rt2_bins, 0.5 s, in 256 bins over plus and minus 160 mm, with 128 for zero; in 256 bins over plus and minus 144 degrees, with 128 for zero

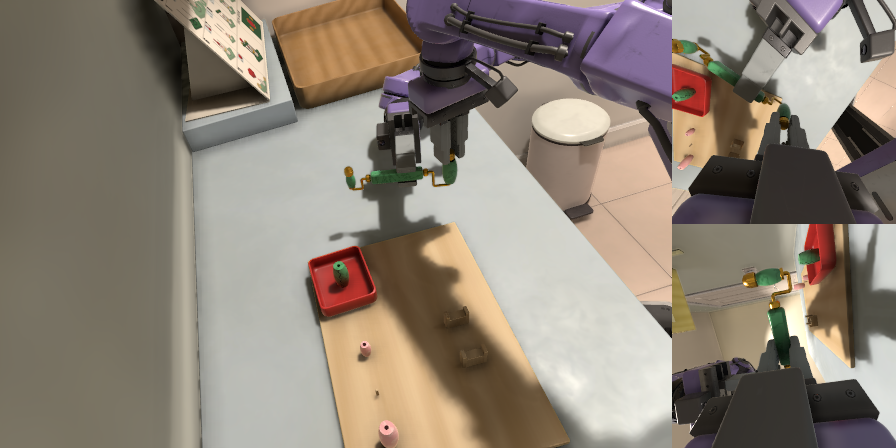R 540 52 109, -8 100 -2, 0 -2 -100, 19. L 475 49 147, 0 -1 -100, -84 -54 0, 14. Base. Camera 476 623 604, 23 -67 -71, -97 -15 -18

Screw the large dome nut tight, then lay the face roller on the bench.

0 128 128 128 128 128 128 255 128 128 128 128 128 75 255 128 128 128
